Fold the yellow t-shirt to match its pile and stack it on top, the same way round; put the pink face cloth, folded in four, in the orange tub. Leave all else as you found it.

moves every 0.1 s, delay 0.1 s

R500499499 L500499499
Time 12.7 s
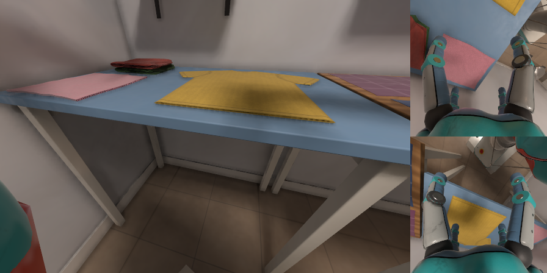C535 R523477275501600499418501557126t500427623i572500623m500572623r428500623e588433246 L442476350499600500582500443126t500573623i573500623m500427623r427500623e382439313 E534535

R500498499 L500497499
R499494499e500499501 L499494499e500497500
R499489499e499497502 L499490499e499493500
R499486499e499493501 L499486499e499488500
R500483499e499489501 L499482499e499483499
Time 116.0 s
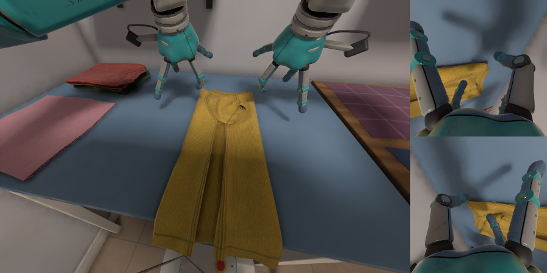C547 R542540333507591540410523463048t500470623i592500612m500531623r404500608e601478280 L485540344507591540429476566072t500543623i596500608m500457623r410500614e414505301 E509546

hold
hold
R499500502 L501500501t500498501m500502500r494500495
R497501505499500500500 L503501503499500500500t500490501m500510500
R496502508497501501500 L505502506497499500500t500488500m500512500
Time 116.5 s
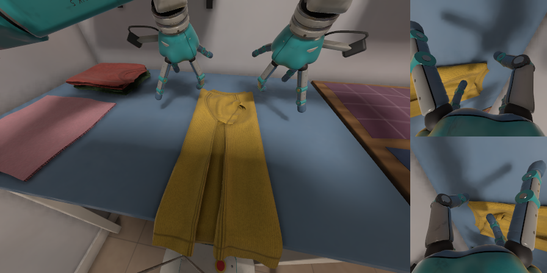C547 R541540334507592540410523463048t500470623i592500612m500531623r404500608e601478280 L486540344507591540429477566071t500542623i596500608m500458623r408500613e414505301 E509546

R495503511497501501500 L506503507496499500500t500493498i499500501m500510498
R494504513497501501500 L507505509496499501500t500497500i500500499m500503500
R493505514496502501500 L507505510495499501500t500495499i499500500m500507498
R494505514495502501500 L507505509495498500500t500487497i496500503m500517495r502500502
R494504513496501502500 L506505508496498500500t500498499i501500500m500504499r500500499
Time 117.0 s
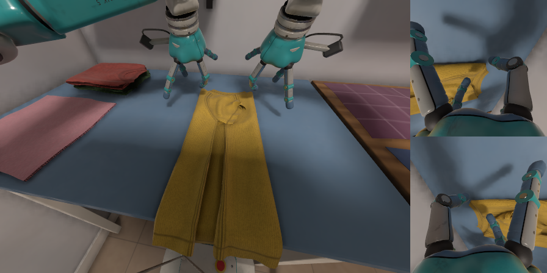C547 R538543341506594533409519464048t500470623i592500612m500531623r404500608e595480283 L489543349505595532428482566047t500530623i595500609m500470622r404500609e420504303 E509546

R495504511496501502500 L505505506495499500500t500503501m500497502
R496504508496502501500 L505504505495499500500
R497504507496501501500 L504504505495499500500m500494502r498500498
R498504506495501501500 L503504504495499501500r498500498
R498504506495501501500 L503504504495499501500r498500498
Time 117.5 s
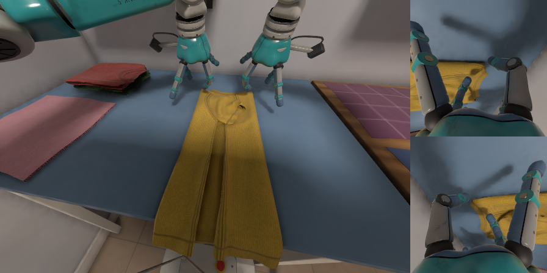C547 R536547346504597523407512465048t500470623i592500612m500531623r404500608e586482286 L492547353504597522426488566047t500530623i596500609m500470623r407500612e428502304 E509546

R497504505495501501500 L503504504495499501500
R498504505495501501500 L502504503495499501500r496500496
R498504505495500501500 L502504502495499501500
R498503504495500501500 L502504502495500501500
R499503503495501501500 L502503502496500500500
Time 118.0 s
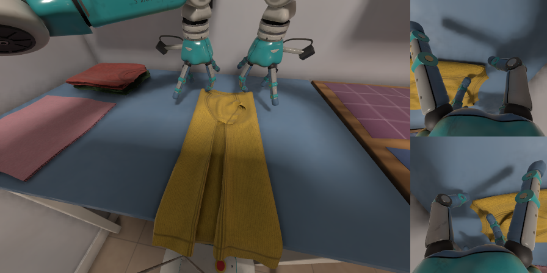C547 R535550349503599513407507465048t500470623i592500612m500531623r404500608e578483287 L493550354502599512425493566048t500531623i596500609m500469623r408500612e434500304 E509546

R499504503495501501500 L502503502495499500500
R499504502495501501500 L502503501495499501500
R500503501496501501500 L501502501496499501500
R500502501497500501500 L500502500496500501500
R499501500497500500500 L500501500497500500500
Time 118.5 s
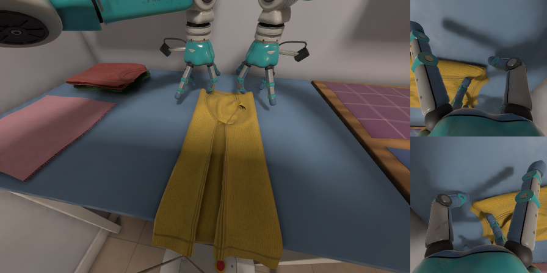C547 R535553351501600504406502466048t500470623i592500612m500531623r404500608e572485288 L494553355500600504424498565048t500531623i596500609m500469623r408500612e440498305 E509546

R499500499498500500500 L500500500498499500500
hold
hold
R500499499
hold
R500500499 L500499499
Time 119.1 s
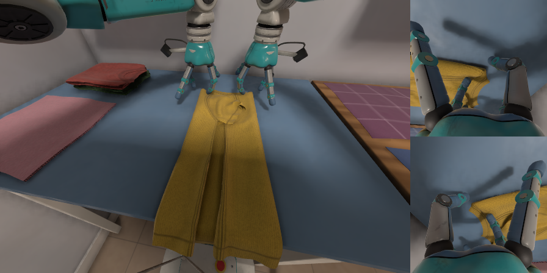C547 R535553351500600502406501466048t500470623i592500612m500531623r404500608e570485288 L494553355500600502424499565048t500531623i596500609m500469623r408500612e441497305 E509546

R500501499 L500500499
R500501499 L500501499
R500501499 L500502499
R500501499 L500502499
R500502500 L500501499
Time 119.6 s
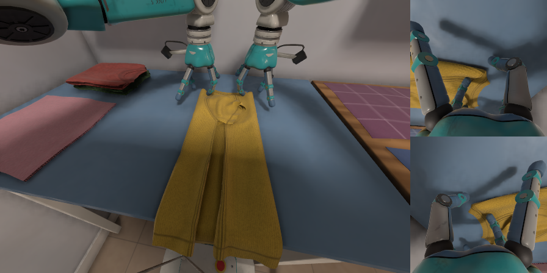C547 R535554350500600502406501466048t500470623i592500612m500531623r404500608e570485288 L494555355500600502424499565048t500531623i596500609m500469623r408500612e441498304 E509546

R500502500 L499501499
R500501499 L499501499
R500501499 L500501500
R500501499 L500502500
R500502500
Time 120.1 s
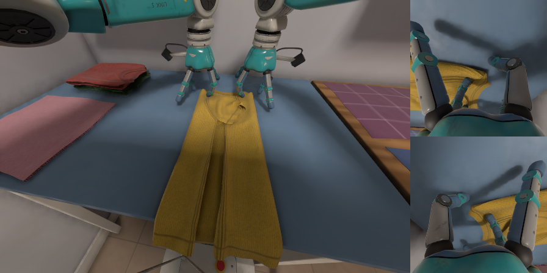C547 R535556351500600502406501466047t500470623i592500612m500530623r404500608e569486288 L494556355500600502424499565047t500531623i596500609m500470623r408500612e442498304 E509546

hold
hold
L499502500
R501501499m500501501
hold
hold
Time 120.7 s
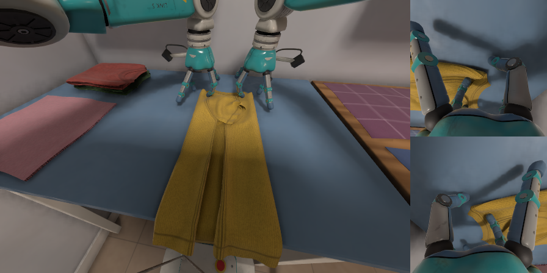C547 R534556351500600502406501466047t500470623i592500612m500530622r404500608e569487288 L494556355501600502424500565047t500531623i596500609m500470623r408500612e442498304 E509546

Rt500504500m500497501 Lt500496500m500503501
R500501499t500505500 L500501499t500495500m500504501
R499501499t500505500m500496501 L501501498t500495500
R498501499t500505500m500496500 L501502498t500495500m500504500
R498501499t500505500m500496500 L501502498t500495500m500505500
R498501499t500505500m500496500 L501502498t500495500
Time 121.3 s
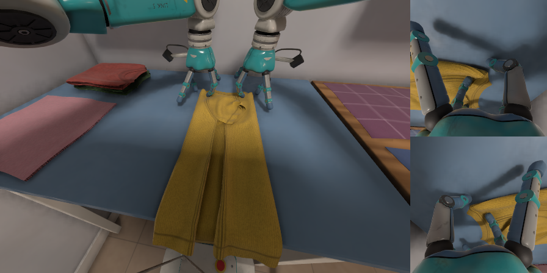C547 R534556350500600502406501466037t500476623i592500612m500526623r404500608e568487288 L495556355501600502424500565037t500524623i596500609m500474623r408500612e442498304 E509546

R498501499t500505500m500496501 L501501498t500495500m500504501
R498501498t500505500m500497501 L501501498t500495500m500503501
R498501498t500505500m500497501 L501501498t500495500m500503501
R498501499t500505500m500497501 L501501498t500495500m500504501
R497502499t500505500m500497501 L501502498t500495500m500504501
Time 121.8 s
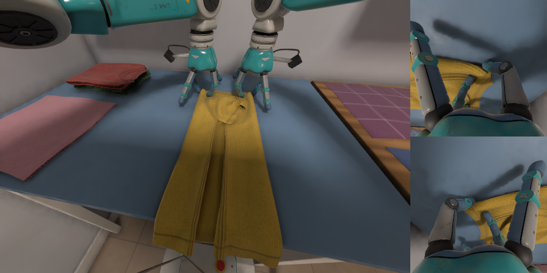C547 R532556350500600503406501466025t500483623i592500612m500521622r404500608e568487288 L496556354501600502424499565024t500517623i596500609m500480622r408500612e442498304 E509546

R498502498t500505500m500497501 L501502498t500495500m500504501
R498502498t500505500m500497501 L501502498t500495500m500504501
R498502499t500505500m500497501 L501502498t500495500m500504501
R498502499t500506500m500497501 L501502498t500495500m500504501
R499502499t500506499m500497501 Lt500495500m500504501
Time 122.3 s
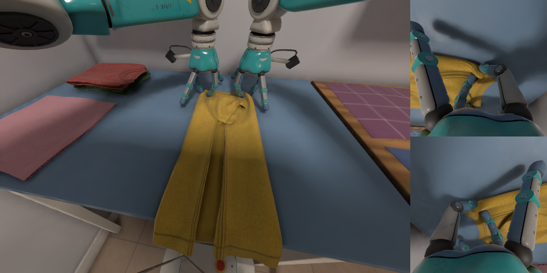C546 R531556350500600503406501466010t500490624i592500612m500514622r404500608e567487288 L497556353501600502424499565009t500510623i596500609m500487623r408500612e443499304 E509546

Rt500506499 L499503499t500495500m500504501
Rt500506499m500497501 Lt500494499
Rt500506499m500502501 Lt500493499m500499500
Rt500507499 L498503500500500501500t500493499
Rt500507496m500494497 Lt500492496m500509496r497500497
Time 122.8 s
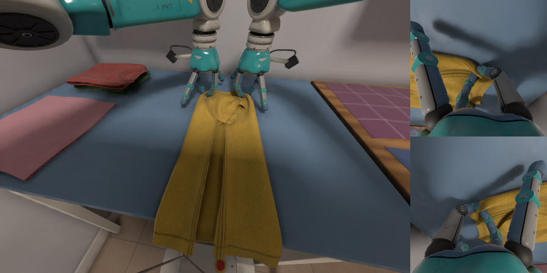C546 R530556349500600503406501466004t500495624i592500612m500512623r404500608e567487288 L497556353501600502424499565003t500506625i596500609m500490624r408500612e443499304 E509546

Rt500515489i502500499m500480489r501500502 L499502499t500485489i498500502m500523487r499500499
Rt500522482i499500501m500470479r503500503 L499502499t500477481i495500504m500533476r501500501
Rt500524480i496500503m500468476r505500504 Lt500475479i494500505m500534472r504500503
R501501499t500524481i494500504r505500504 Lt500475480i494500505m500533474r504500503
Ri494500504r505500504 Li495500504m500533474r504500503
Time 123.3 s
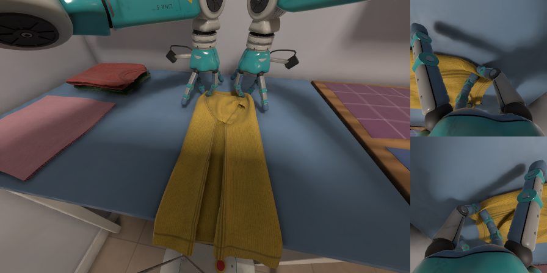C547 R530556349500600503406501466000t500497623i591500613m500510621r407500611e567487288 L497556353500600502424499565000t500505624i591500613m500491622r410500614e443499304 E509546

Ri494500504m500470477r505500504 Li495500504r505500503
Ri494500504r506500504 Li495500503
Ri494500503r506500504
R500499499501501499500i495500503r506500504 L499500499502500500500r504500502
R500497499504501499500i496500502r506500503 L499498499504500500500i496500502r505500503
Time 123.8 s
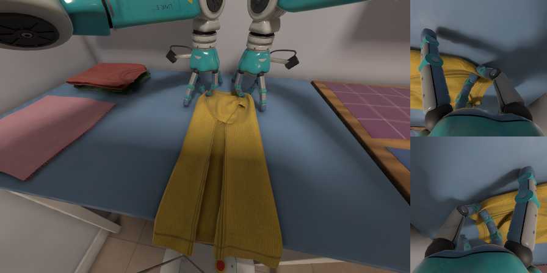C547 R531556349500600503406501466000t500497623i583500619m500510621r414500616e567487288 L497556353500600502424499565001t500505624i585500617m500491622r416500618e443499304 E509546

R500494498507500499500i495500502r506500503 L498495498507500499500i494500503r505500503
R500491497509500498500i497500501r506500503 L499493497509500499500r504500502
R499489496510500498500i497500501r505500503 L499491496510500498500i495500503
R499489495510500498500 L499490495511500498500i495500502
R499490494509500498500 L499490494511500498500r502500500
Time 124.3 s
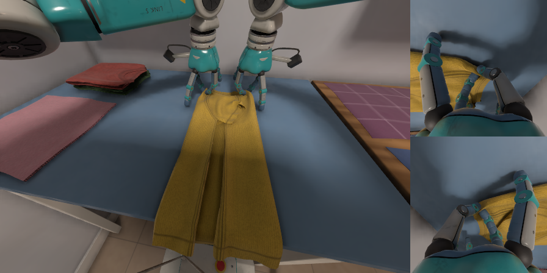C547 R530553348504598518406509467000t500497623i576500621m500510621r423500621e578485287 L497553352503598517424491564000t500505624i578500621m500491622r422500621e433503303 E509546

R499490494509500499500 L499491494510500498500i498500501r502500501
R499490494510500499500 L498490494510500498500
R499490492510500498500 L499490493510500499500
R498489491510500498500 L499490492510500499500
R498489491510500498500 L498490490510500498500
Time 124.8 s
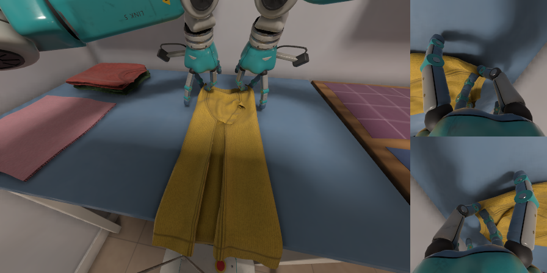C547 R530548346507593535406518470000t500497623i576500621m500510621r424500622e585483286 L497548349506593536424481562000t500505624i576500622m500491622r424500622e426505302 E509546

R498490490510500498500 L498489489510500498500
R498490489509500498500 L498489489509500499500
R499492490507500499500 L498492491507500499500
R499494493505500499500 L499494493505500499500e493498500
R499496496503501499500 Le496496502
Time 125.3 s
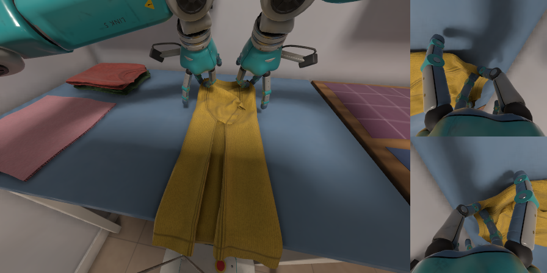C547 R529543341509586550407526474000t500497623i576500621m500510621r424500622e588482285 L496544344509586550423474558000t500505624i576500622m500491622r424500622e421507301 E509546

L500497498501500500500
hold
hold
hold
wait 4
R500497499502499500500 L500497499502500500500
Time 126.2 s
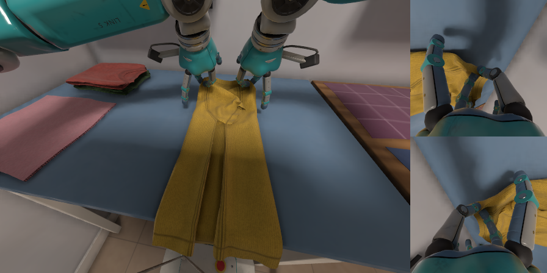C547 R529543341510585551407527475000t500497623i576500621m500510621r424500622e588482285 L496543344509585552423473558000t500505624i576500622m500491622r424500622e420506301 E509546

R500494498503499500500 L499494498503500499500
R500490495504500499500 L499490496505500499500e496496502
R500487494506500499500 L499487494506500499500e495492504
R500486494507500499500 L499485494506500499500e495489505
R500486494507500499500 L499485493507500499500e495491504
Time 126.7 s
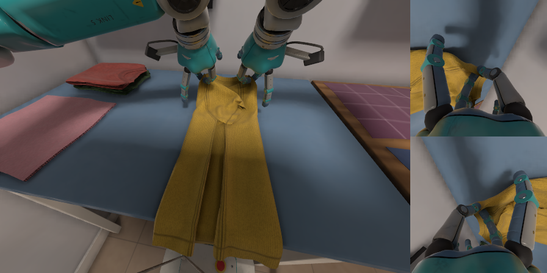C547 R529539339511581558407529476000t500497623i576500621m500510621r424500622e590481284 L495539343511581558422470555000t500505624i576500622m500491622r424500622e418503303 E509546

R499486493506499498500 L499485492507500499500
R498485491506499499500 L498485492506500499500
R499484491506500499500 L499484492505500499500
R499484491505500499500e501491501 L499484492505500499500
R498484491504500499500 L499483491505500499500e498489505
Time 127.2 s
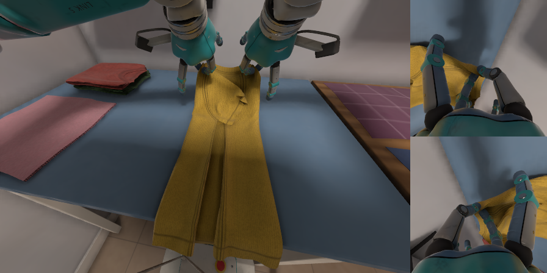C547 R528531336512573567408534479000t500497623i576500621m500510621r424500622e591477284 L495531339512573567422466552000t500505624i576500622m500491622r424500622e416501304 E509546

R498483490504500499500 L498483490504500500500e498483508
R498482489504500499500 L498483489504499500500e499487506
R498482489504500499500 L498483488504500499500
R498486490503500500500 L498485490503500499500
R499490492502500500500 L498489493502500500500
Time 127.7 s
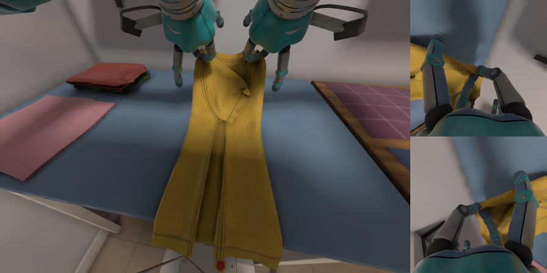C547 R527522331513568572409537481000t500497623i576500621m500510621r424500622e592474285 L494522334513568572421463549000t500505624i576500622m500491622r424500622e416496306 E509546

R500494496
hold
hold
L500498499
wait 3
B496500500
